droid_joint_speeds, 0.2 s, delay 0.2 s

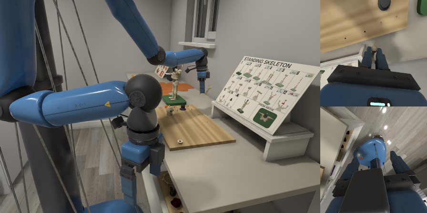R joints 5 -20 125 0 -105 18, 306 -235 138, -1 0 -100, -38 -92 0, 94. L joints 41 32 65 7 -93 -48, 514 562 157, 12 -5 -99, 13 99 -3, 17. Torso joints 765. Base. Camera 381 -577 466, -11 93 -35, 99 12 2

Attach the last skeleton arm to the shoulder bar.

[0.00, 0.00, 0.00, 0.00, 0.00, 0.00, 0.00, 0.18, 0.29, -0.16, -0.24, 0.01, 0.87, 1.00, 0.000, 0.000, 0.000, 0.00]
